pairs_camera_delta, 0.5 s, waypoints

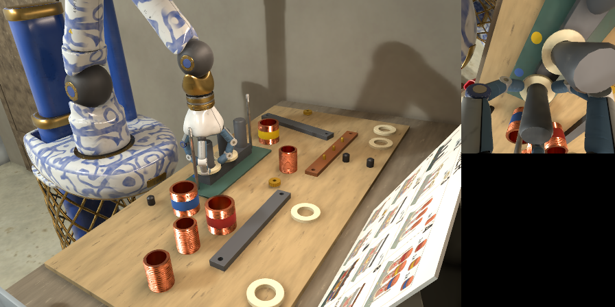R -51 30 911, 8 89 46, 82 20 -53, 48, tips 0 -33 137, 27 16 135, -27 16 135. Base. Camera 498, -9 -88 -46

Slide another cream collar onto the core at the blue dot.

position x=+0 y=+0 z=+0 rotation rx=+0.0 ry=+0.1 rz=-0.1 grip=+2 thumb thumb_x=+0 thumb_y=-1 thumb_z=+1 index index_x=+1 index_y=+1 index_z=+2 middle middle_x=-1 middle_y=+1 middle_z=+2 | base forward=+0 left=+0 turn_left=+0.0
